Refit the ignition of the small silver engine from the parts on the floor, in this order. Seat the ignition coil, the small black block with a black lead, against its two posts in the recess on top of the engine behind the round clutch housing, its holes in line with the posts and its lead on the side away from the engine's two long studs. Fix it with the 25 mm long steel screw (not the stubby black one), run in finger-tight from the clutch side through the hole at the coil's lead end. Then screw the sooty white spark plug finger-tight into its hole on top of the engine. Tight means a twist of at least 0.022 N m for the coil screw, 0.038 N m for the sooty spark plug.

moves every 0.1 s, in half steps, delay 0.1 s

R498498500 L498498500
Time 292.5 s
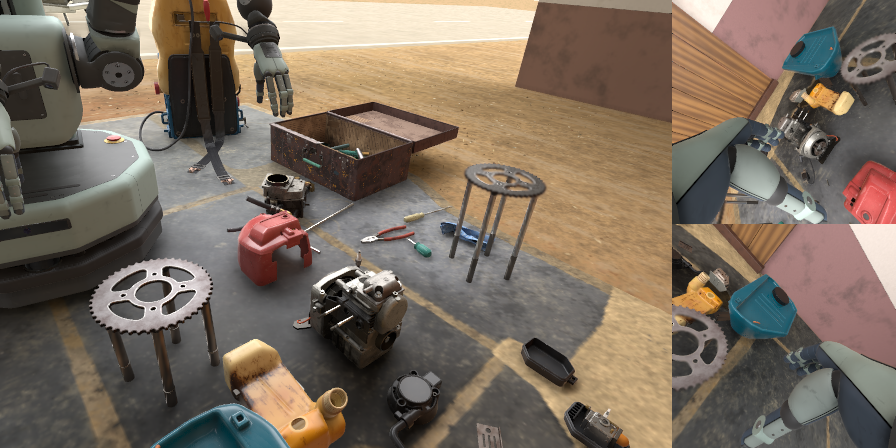C530 R396567374500600500550500414080t513490603i518589604m503590605r489590602e325488395 L467558464499600500450499587081t513510603i518411604m503410605r489410602e410478464

R498504500 L498504500
R500516500e502518500 L498516500e502518500
R500526500e500530500 L500526500e500530500
R498524500e498530500 L500524500e498530500
R498510500e500514500 L498510500e498516500
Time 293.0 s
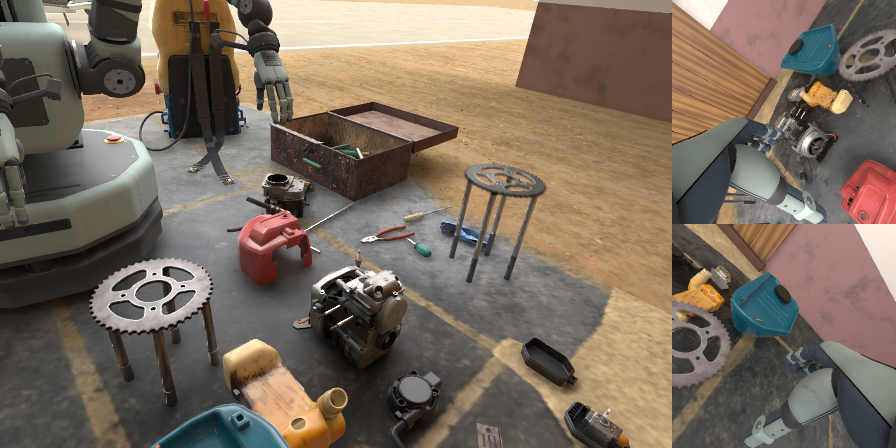C530 R396572374500600500550500414080t513490603i518589604m503590605r489590602e325493395 L467563464499600500450499587081t513510603i518411604m503410605r489410602e411483464

hold
hold
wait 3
Lm500503500
Li498500500m500520498r500513501
Li496500500m501543483r500537494
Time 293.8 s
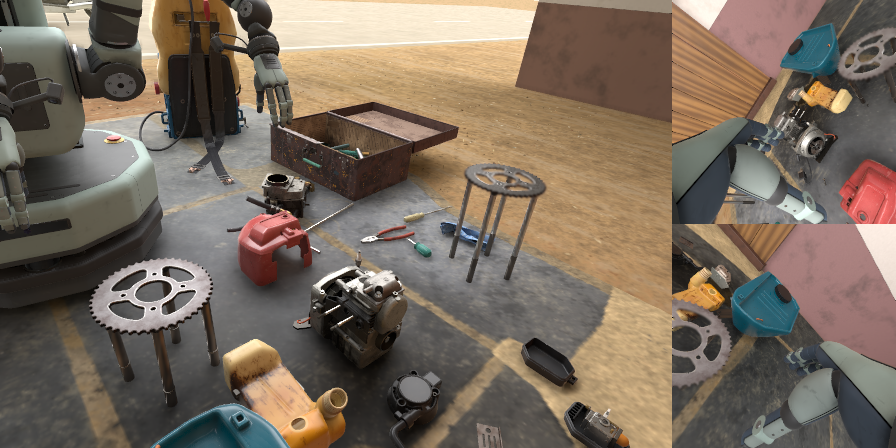C530 R396573374500600500550500413080t513490603i518589604m503590605r489590602e325493395 L467564464499600500450499587081t513510603i518411604m503412605r489410602e410483464

Li496500500m502547463r502553471
Li497500500m501530463r502541456
Lm501512476r502520464
Lr501504482
Lm500501495r500501494
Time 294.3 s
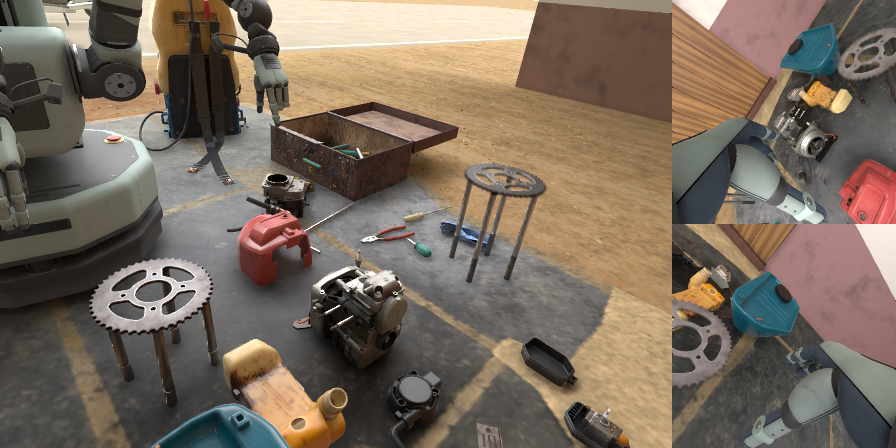C530 R396573374500600500550500413080t513490603i518589604m503590605r489590602e325493395 L467564464499600500450499587061t513510603i513411604m505462567r491466564e410483464

L500498500t500499500i500501500r500500495
L510512499500502496500t500496501i500504501
L522530493502504494500t500495501i500505501
L537550488505506490500t500495501i500505501
L551568483505510486500t500487502i500513502m500500499r500499499
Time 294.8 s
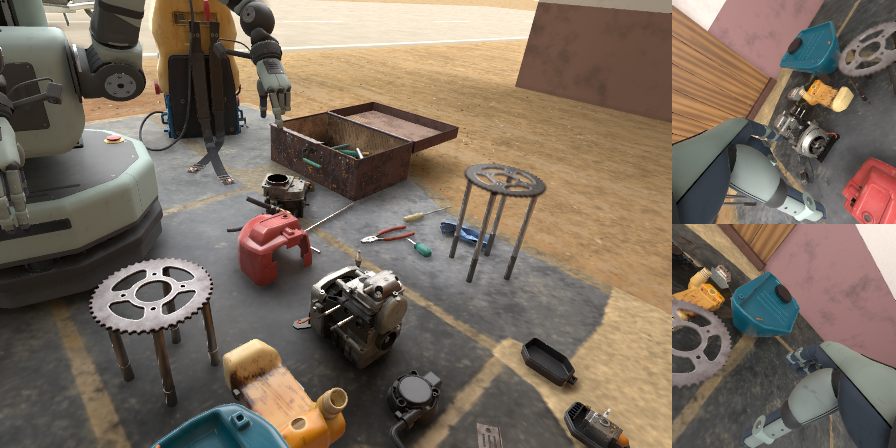C530 R396572374500600500550500414080t513490603i518589604m503590605r489590602e325493395 L471568463502600501452500588055t513507604i513416605m505463562r491467555e416486463

L557578481505510484500t500497500i500502500m501500500r500499500
L559582479505510482500
L561582479505512482500m500500501r500500501
L561582481505512482500
L559582481505510482500
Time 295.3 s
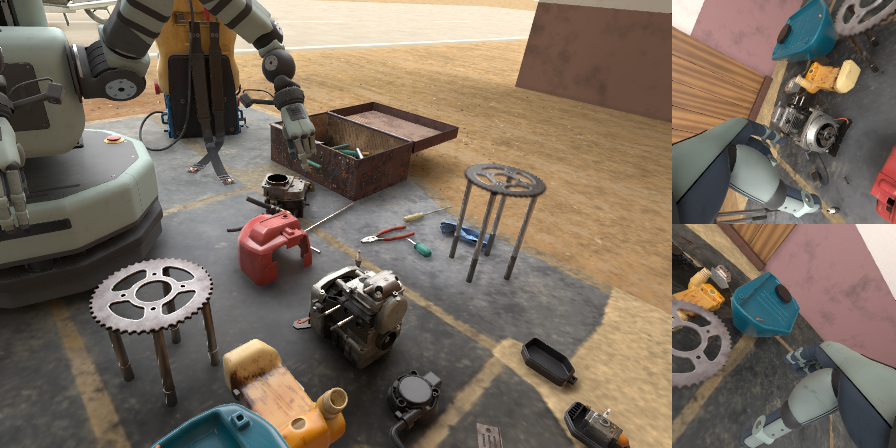C530 R396573374500600500550500414080t513490603i518589604m503590605r489590602e325493395 L488591458517598505462502592049t513502604i513419605m505463562r491466555e434500461

L559582479507510482500e555572487
L561582479507510482500e551576489
L561582479505510482500e548580497
L561582479505512482500
L561582479505512482500
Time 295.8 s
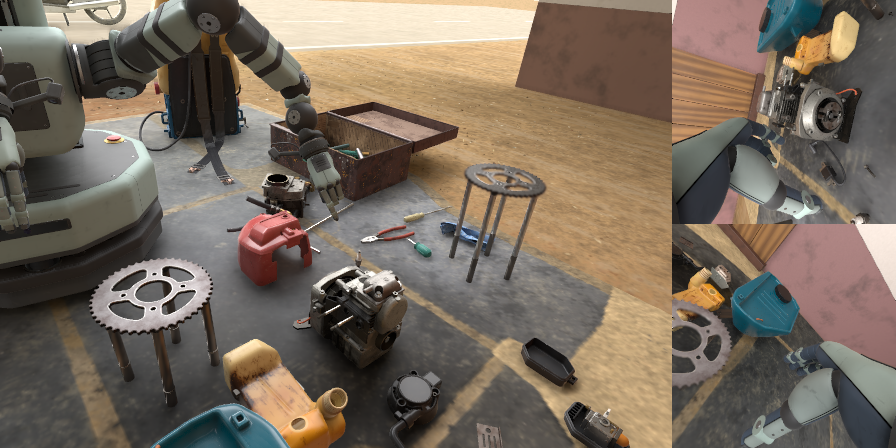C530 R396573374500600500550500414080t513490603i518589604m503590605r489590602e324493395 L505614452533594507472502596049t513503604i513418605m505463563r491466556e448521459

L561582479505510482500
L559580481505510484500
L557580481505510484500
L557578481505510484500
L545560485505508486500
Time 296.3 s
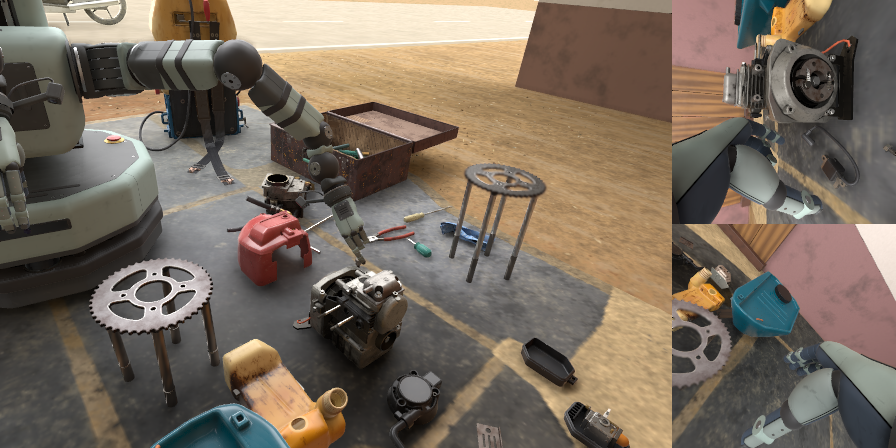C530 R396573374500600500550500414080t513490603i518589604m503590605r489590602e324493395 L522638447547588508482501598049t513503604i513418605m505463563r491466556e455547462

L531540490503506490500
L516520493
hold
L500498500500500498500
hold
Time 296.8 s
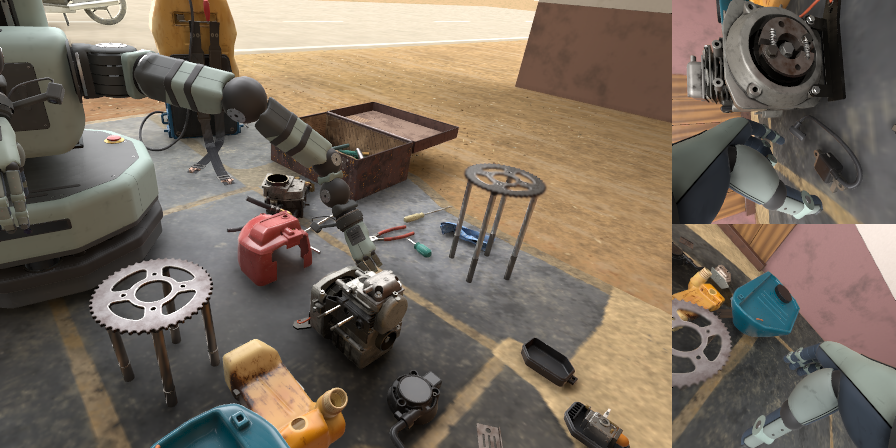C530 R396572374500600500550500414080t513490603i518589604m503590605r489590602e324493395 L528646445552585507486500599049t513503604i513418605m505463563r491466556e455556464

hold
L502506500500500502500
L504518502500498506500
L506524504500498508500
L508524504498498508500
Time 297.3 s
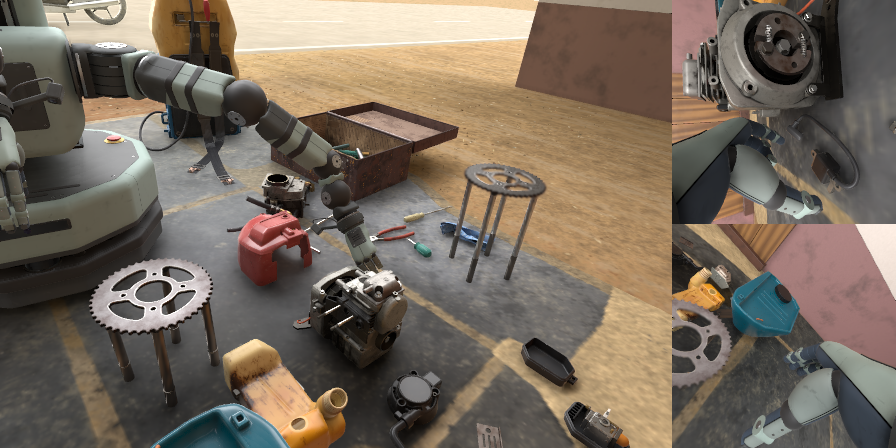C530 R396573374500600500550500414080t513490603i518589604m503590605r489590602e324493395 L529649445550586508485500599049t513503604i513418605m505463563r491466556e455561467

L506524502498498508500
L506522504500496506500
L504512502500498504500
hold
hold
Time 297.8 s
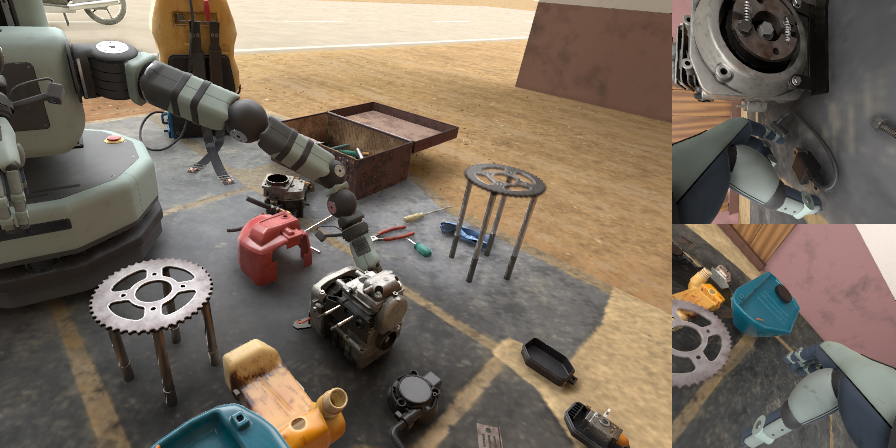C530 R396573374500600500550500414080t513490603i518589604m503590605r489590602e324493395 L530655446545589508483500599049t513503604i513418605m505463563r491466556e455570472

hold
hold
L498496500
L498494500
hold
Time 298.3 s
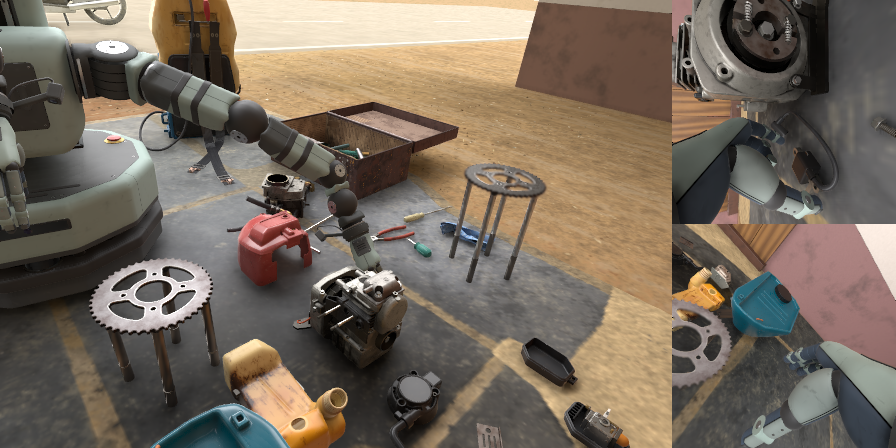C530 R396573374500600500550500413080t513490603i518589604m503590605r489590602e324493395 L530654446545589508483500599049t513503604i513418605m505463563r491466556e455569472

L498496500
hold
hold
hold
Le502498508
Le503494516
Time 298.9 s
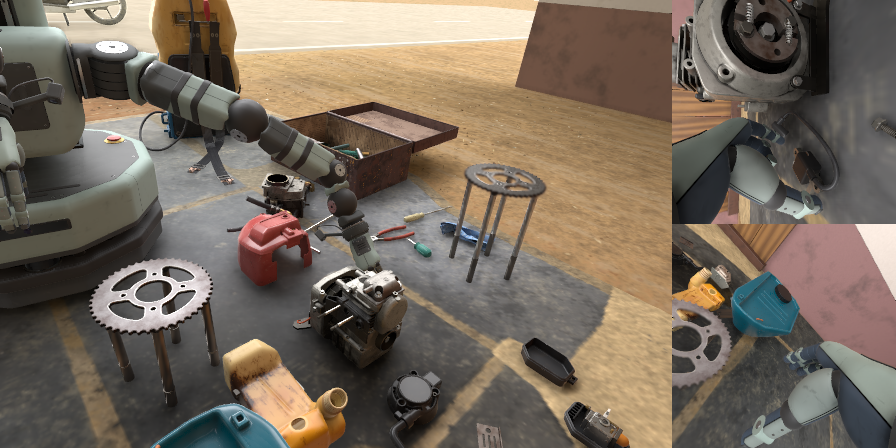C530 R396573374500600500550500414080t513490603i518589604m503590605r489590602e324493395 L530654446545589508483500599049t513503604i513418605m505463563r491466556e455568472

L498498502e503492518
Le503492518
hold
Le503496518
Le503494524
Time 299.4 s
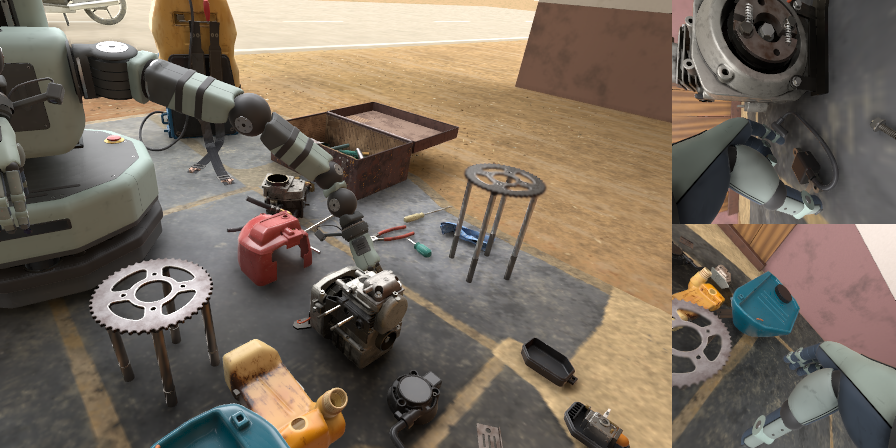C530 R396573374500600500550500414080t513490603i518589604m503590605r489590602e324493395 L530654446545589508483500599049t513503604i513418605m505463563r491466556e456566477

Le503496522
L498498500e501500518
Le499500516
Le499502516
L502504502
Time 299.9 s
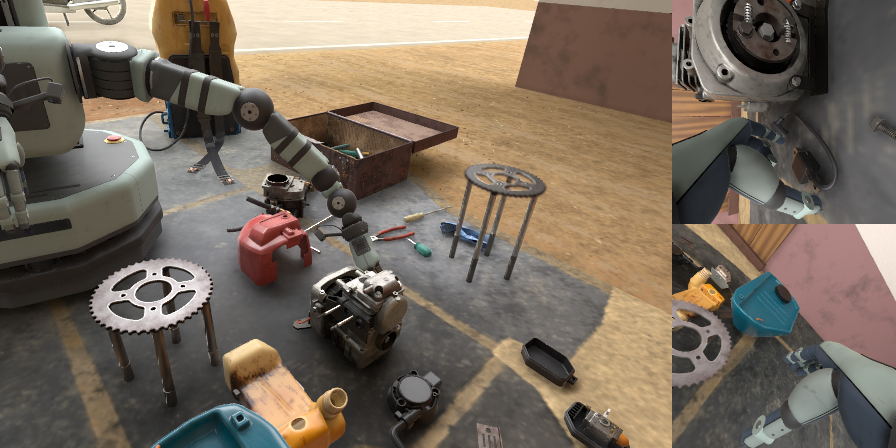C530 R396572374500600500550500413080t513490603i518589604m503590605r489590602e324493395 L530654446545589507483500599049t513503604i513418605m505463563r491466556e457565482

L504508502
L504512498500500502500
L506510500
L506510502
L504508500
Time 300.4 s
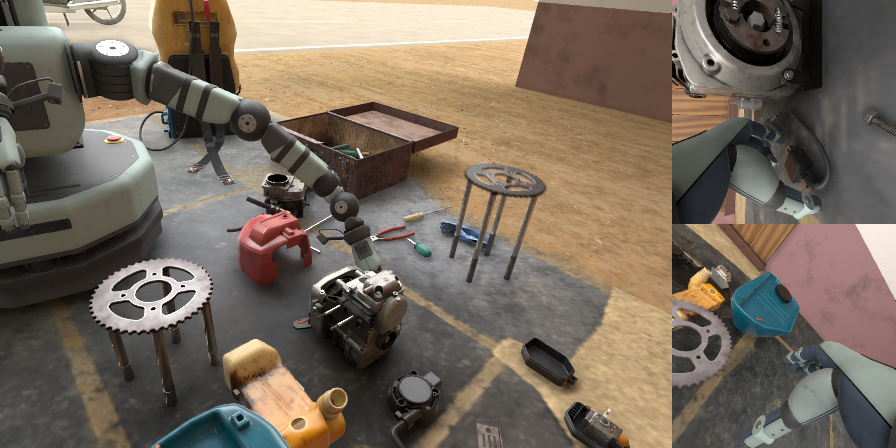C530 R396573374500600500550500414080t513490603i518589604m503590605r489590602e325493395 L532658447544589508483500599049t513503604i513418605m505463563r491466556e454573481

L502504500
L500500500
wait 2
Lt500497500i500504500
Lt500494500i500506500
Li500506500
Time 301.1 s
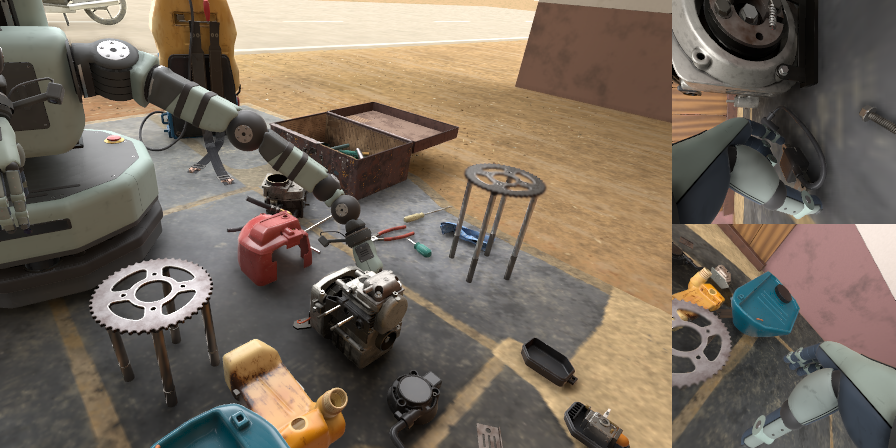C530 R396573374500600500550500414080t513490603i518589604m503590605r489590602e325493395 L532659447545589508483500599047t513501604i513421605m505463563r491466556e453577480

Lt500495500i500506500
Lt500495500i500502500
Lt500495500
Lt500493500i500508500m500500499r500500499
L498496500t500484500i501519500m500500497r500500497
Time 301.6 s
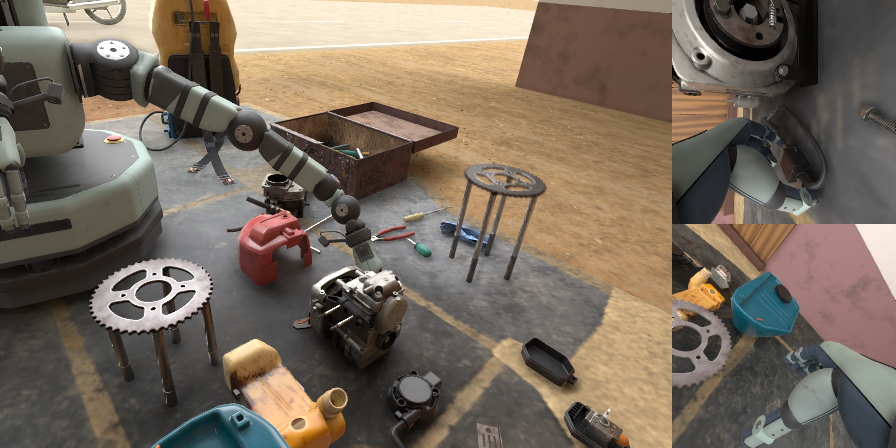C530 R396573374500600500550500414080t513490603i518589604m503590605r489590602e325493395 L532659447545589508483500599040t513496604i513424605m505463563r491466556e453577480

Lt501474497i502529497
Lt501472497i502529496m500500497
Lm500500497r500500498
Lr500500498
Lm500500497r500500498
Lt502472496r500500498
hold
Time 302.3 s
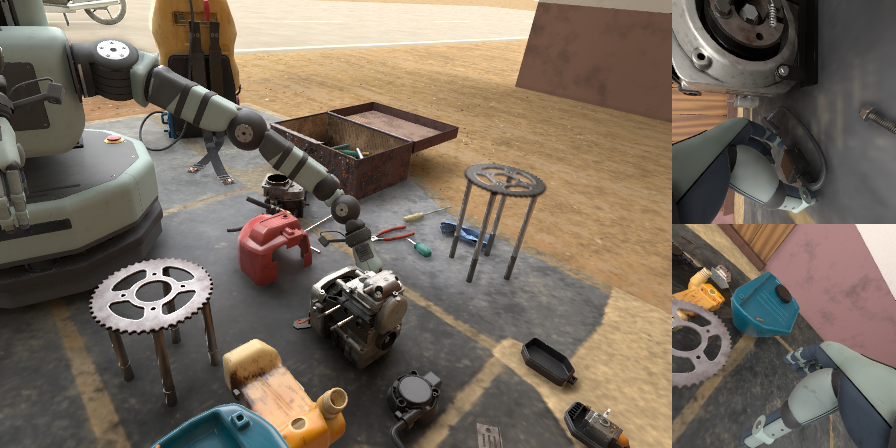C530 R396573374500600500550500413080t513490603i518589604m503590605r489590602e325493395 L532659447545589508483500599038t513495605i513427605m505463556r491466550e453577480

Lm500500498r500499498
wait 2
Lm500499498r500499498
Rr500498500
Ri501500500m501500500r500479500
Ri502500500r501454487
Rm502500500r502450465
